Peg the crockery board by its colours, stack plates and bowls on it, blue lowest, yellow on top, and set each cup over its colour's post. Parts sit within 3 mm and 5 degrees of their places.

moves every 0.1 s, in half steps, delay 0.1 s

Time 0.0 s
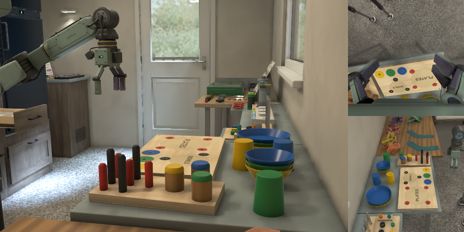C510 R444537562500600500539500592120e364516577

hold
B503501504
B510505515
B520509530
B530514545
B538518556
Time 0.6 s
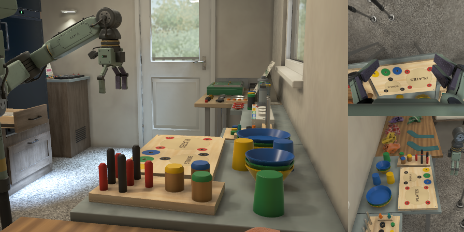C510 R447537573500600500532500595120e367516581

B543521564
B546523570
B546523570
B544522567
B541520561
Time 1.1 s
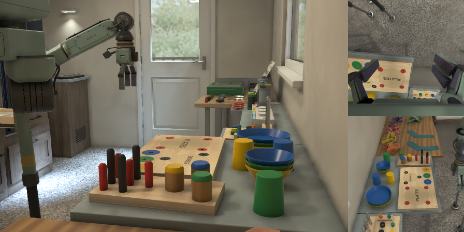C510 R454537607500600500507500600120e374516595

B534517551
B525512539
B515507524
B506503510
hold
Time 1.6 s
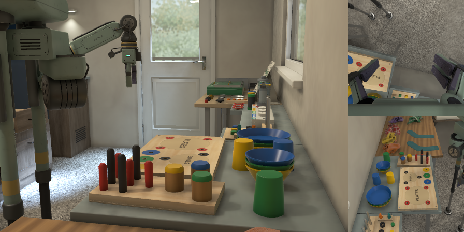C510 R454537625500600500495500600120e376516603

hold
hold
hold
R500502500
R500510500e500510500
R500526500e500526500
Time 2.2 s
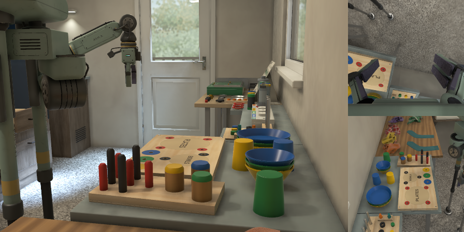C510 R454537624500600500495500600120e376517602

R500540500e500540500
R500550500e498548500
R500552500e498550500
R500550500e500548500
R500546500e500546500
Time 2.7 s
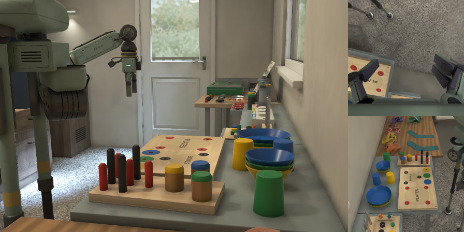C510 R454549624500600500495500600120e376529602

R500544500e500544500
R500542500e500542500
R500534500e502538500
R500520500e502526500
hold
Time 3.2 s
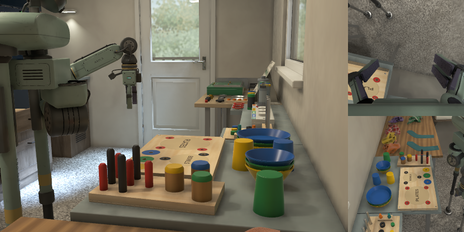C510 R454560624500600500495500600120e376539602

R500500500
hold
hold
hold
R506500476500500500460
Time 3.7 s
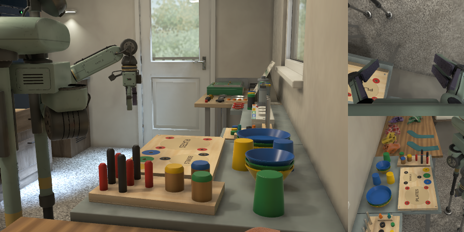C510 R454560624500600500495500600120e376539602

R514500450500500500460
R522500422500500500460e504492500
R526500404500500500460e506486500
R526498398500500500460e506464494
R528498396498500500460e504446488
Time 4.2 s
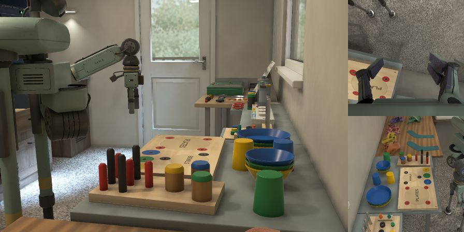C510 R459560607500600501495499600095e377536602

R528498394498500500466e506434484
R530498394e516438488
R530498392e528450496
R528498394e538460502
R528498394e556476514
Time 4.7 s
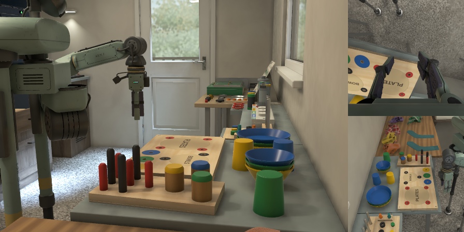C510 R466560579500600501495499600057e383521600

R530498394e572486522
R530500396e582486520
R530500394e596488520
R530498392e610488516
R530498394e624494512
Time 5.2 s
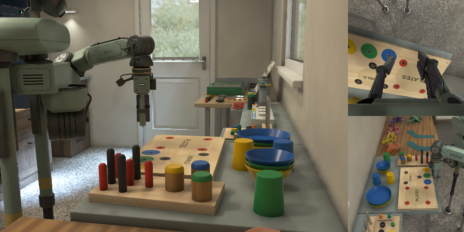C510 R474559551500600501495499600057e406516604

R528498394e638502504
R528498394e640502494
R530498394e638492476
R530498396e634492462
R530498396e632496450
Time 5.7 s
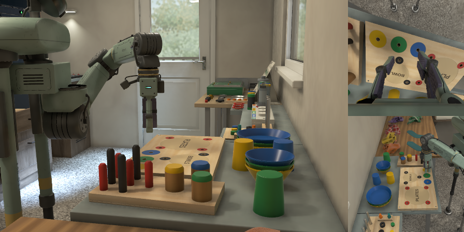C510 R481559523500600501495499600057e443514600

R530498392e630498438
R528498394e624504430
R528498396e618512422
R530500394e606508412
R530500396e594510408
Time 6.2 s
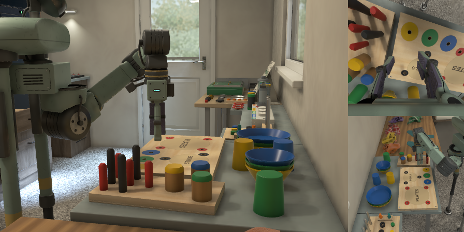C510 R489558495499600501495499600057e475514580

R530498396e584510404
R530498394
R528498400
R526498408e548514412
R520506432e542528432
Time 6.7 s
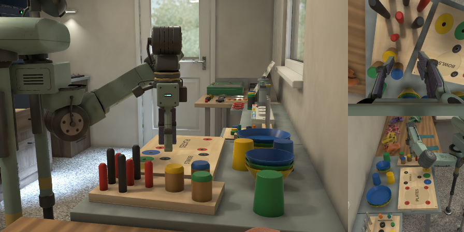C510 R496558468499600501495499600057e493515553

R514514456e524518460
R508516480
R502518494
R500514500
hold
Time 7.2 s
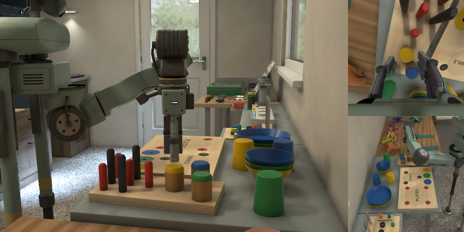C510 R498562459500600501495499600057e496518548

hold
R502522500
R502544500
R502550502
R500542500
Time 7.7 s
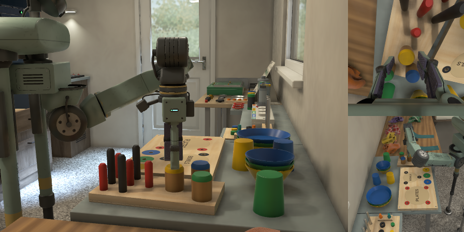C510 R499568459500600500495500600057e498522549

R500526500
hold
hold
R500498500500500500478
hold
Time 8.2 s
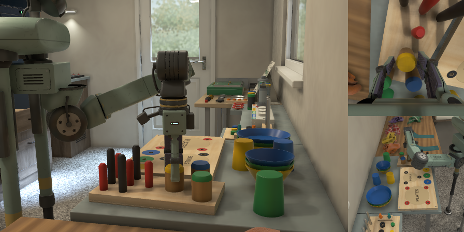C510 R499572460500600500495500600057e498523549

hold
hold
hold
hold
hold
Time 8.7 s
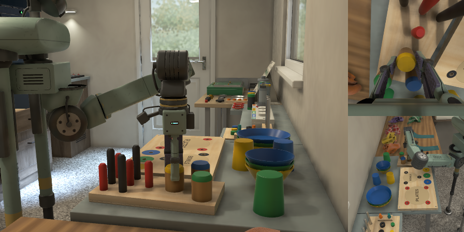C510 R499572460500600500495500600044e498523549

hold
R500476500
R498448504e488472502
R490422516e480462510
R480412532e476462522
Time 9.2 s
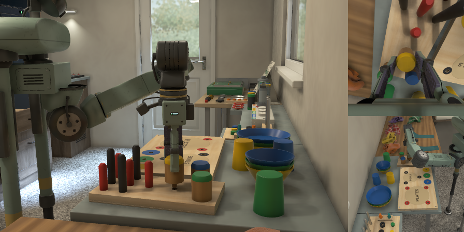C510 R498563461500600500495500600044e496519550

R468422554500500500500e470472544
R454442572e466484562
R446466586e462498576
R444480592
R444488592
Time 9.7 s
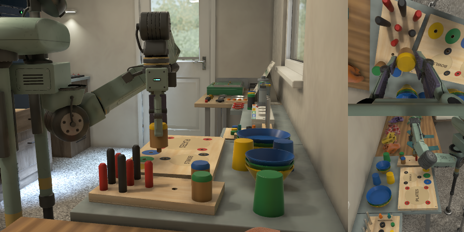C510 R486549480501600499495501600044e487516566

R442492592
R448502582
R456514570
R468526552e456514554
R478536536e452502546
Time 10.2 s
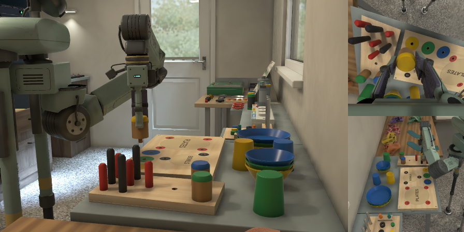C510 R474550500501600499495501600044e475522584

R486554522e468514536
R492566514e488532526
R496554508
R498532504
R498512500
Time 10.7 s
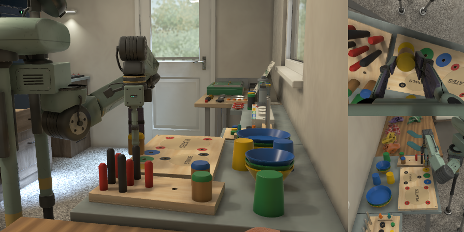C510 R472563503500600500495500600044e471527590

hold
R500500500
hold
R500502500
R500514500
R500526500
R500530500
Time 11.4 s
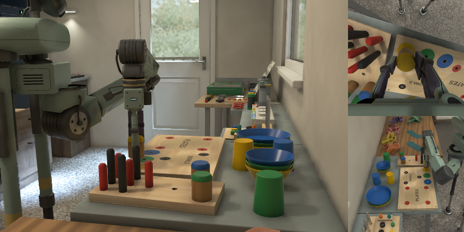C510 R471566503500600500495500600044e471528591

R500528500
R500530500
R500532500
R500526500
hold
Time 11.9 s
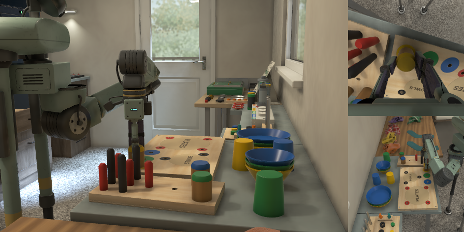C510 R471572503500600500495500600045e472531591

hold
hold
R500504500
R500498500
hold
hold
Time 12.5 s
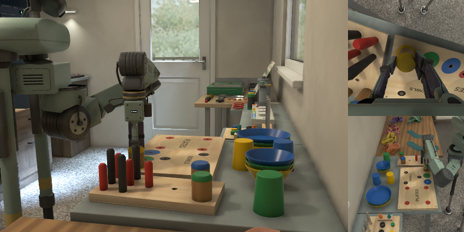C510 R471573503500600500495500600044e472531591

hold
hold
R500498500500500500512
hold
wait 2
R500486500
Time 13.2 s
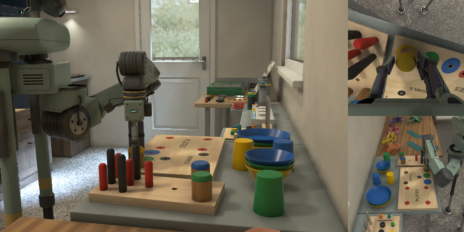C510 R471572503500600500495500600056e472531591

R500460498
R510438490500502500500
R528428476
R548438458500506500500
R568464440500508500500
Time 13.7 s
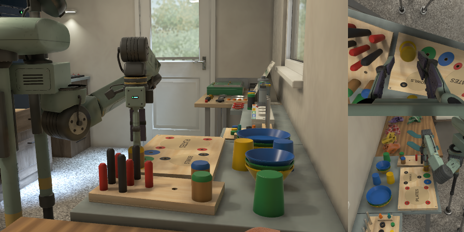C510 R475559500500600500496500600056e475523585

R582488428500510500500
R586502426500510500500
R588506424500510498500
R586508424500510498500e546494426
R586506426498510498500e540496426
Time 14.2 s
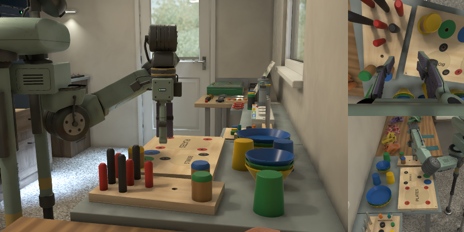C510 R497557481499600500505500600056e489520565

R584506428498510498500e538502426
R570510438498508498500e530504438
R548514458500506496500e520506458
R528518476
R512522490
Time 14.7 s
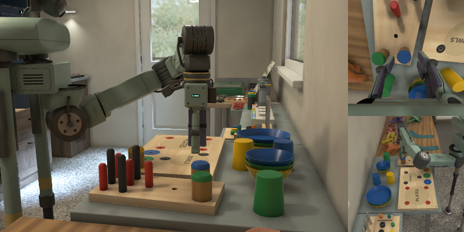C510 R514559466500600501513499599056e497521551

R504520498498500500500
hold
R500502500
hold
hold
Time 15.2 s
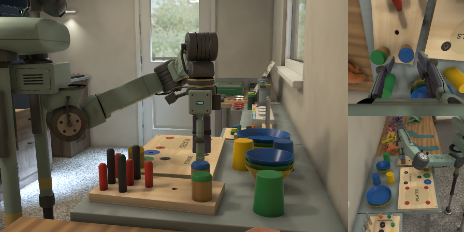C510 R515562465500600500513500599056e497523551

hold
R498522500
R498544500
R500554502
R500546502e502516508
R500524500
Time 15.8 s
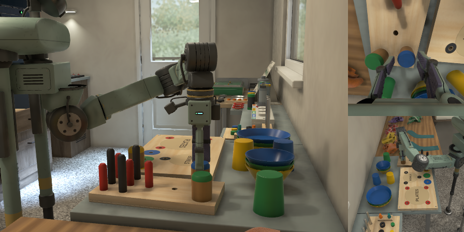C510 R515570465500600500513500599056e498527553

R500508500
hold
R500500500500500500479
hold
hold
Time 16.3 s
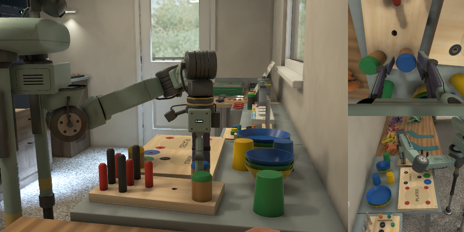C510 R515572465500600500513500599053e498527553

hold
hold
hold
hold
hold
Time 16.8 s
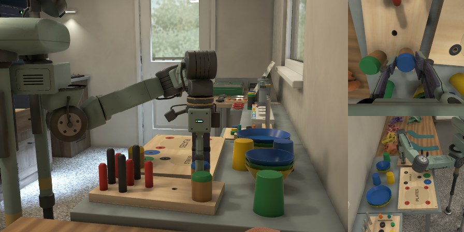C510 R515572465500600500513500599044e498527553

R500476502
R498452504
R492434516
R486432532
R474444556e472476546
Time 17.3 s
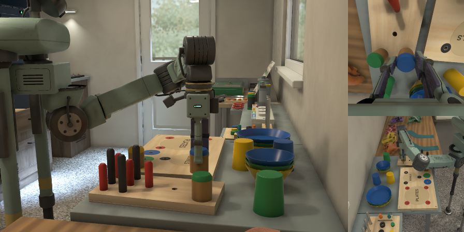C510 R513560469500600500513500599044e496523555

R464468574e464488566
R460488586e460504580
R458502590e456516584
R456508594e448516586
R454508596e426498590
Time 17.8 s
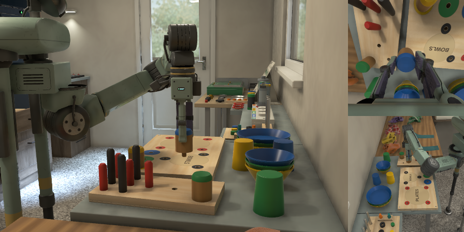C510 R502557491501600499513501599044e484523576

R456508594e420498584
R456508594e410500582
R456508596e402502578
R456506594e392498570
R456506596e386504564
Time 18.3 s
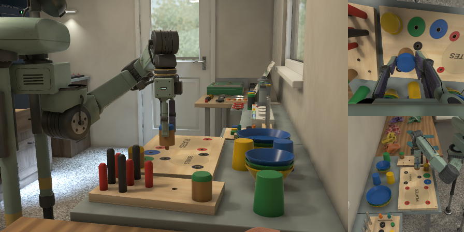C510 R491558516500600499513501599044e459523597

R456506594e380506556
R458508592e374504546
R460508582e376496530
R472510560e410502518
R482514540e448512512
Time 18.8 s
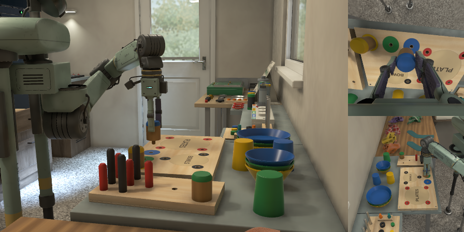C510 R480561538500600499513501599044e428525608

R492518518
R498520506
R500514500
hold
hold
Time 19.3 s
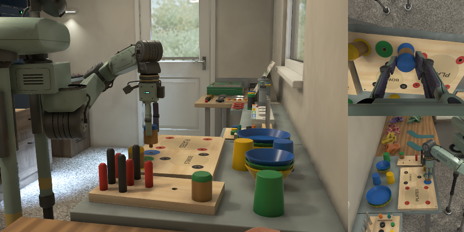C510 R479564540500600500513500599044e426527609

hold
R500512500
R500526500
R500530500
R500528500
R500528500
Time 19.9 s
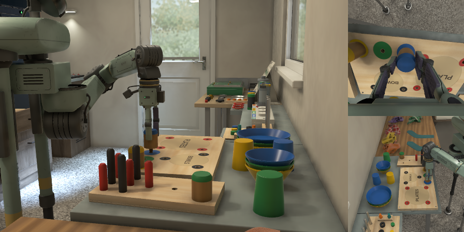C510 R479569540500600500513500599044e426530610

R502532500
R502526500
hold
hold
R500504500
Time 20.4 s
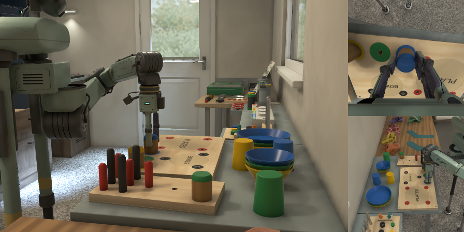C510 R479573540500600500513500599044e426532610

R500498500
R500496500
hold
hold
R500500500
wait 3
R500500500500500500512
hold
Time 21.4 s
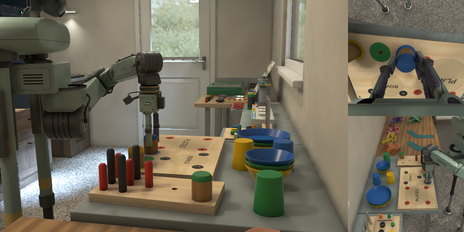C510 R479573540500600500513500599044e426532610

hold
hold
R500490500e492484496
R500464498e480450488
R502444492500502500500e488440482
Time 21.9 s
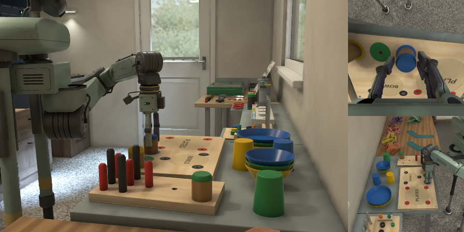C510 R479571540500600500513500599056e424528609

R508438478500506498500
R516448458500512500500
R524468432500522500500
R532484410500530500500e598458460
R536494400500532500500e616470452
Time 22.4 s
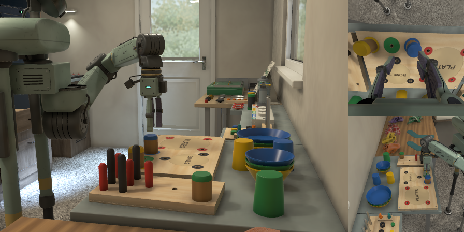C510 R483559529500600500525500597056e439516602

R536498398500532500500e628494448
R536502396498532500500e624500438
R538502394498534500500e626514428
R538500398498532498500e616518422
R538500396498534498500e600506414
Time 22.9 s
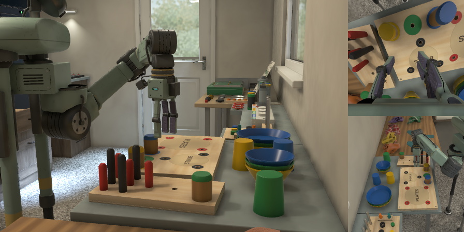C510 R493558502500600500552500585056e471516584

R538500396500532498500e580490410
R536500396500532498500e568490406
R538500394498534500500e562496402
R538500398498532500500
R540500396498532498500
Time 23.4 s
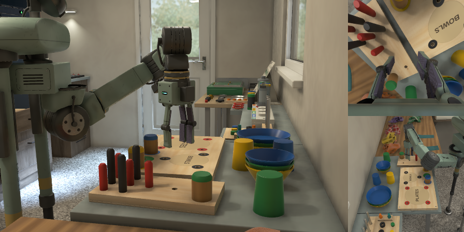C510 R503558474499600501576500566056e490514558

R538500398498532498500
R538500400498532498500e532504402
R534502410500528498500
R526508432500522498500
R518514458498514498500
